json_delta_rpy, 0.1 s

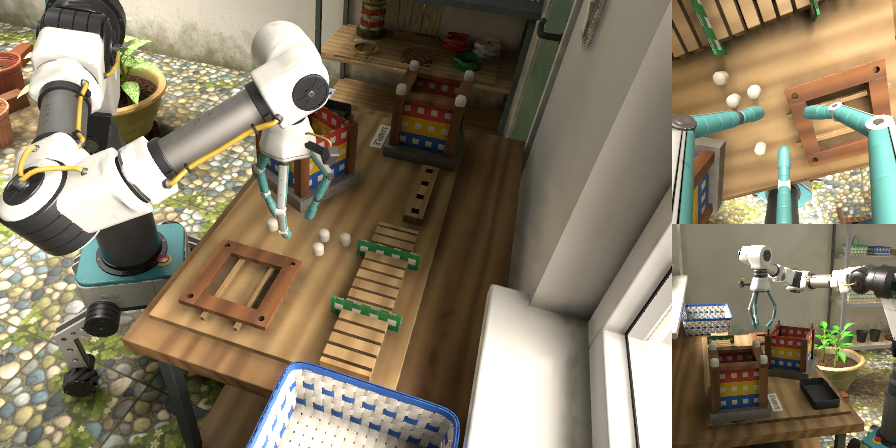R 407 -492 900, 1 2 -100, -98 -20 -2, 52, tips 0 -32 199, 28 16 199, -28 16 199. Base. Camera 329 -1150 1481, 18 73 -67, 98 -19 5

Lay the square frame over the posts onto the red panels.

{"arm": {"position": {"x": -7.6, "y": -14.9, "z": -9.9}, "rotation": {"roll": 0.1, "pitch": 0.0, "yaw": -8.6}}}
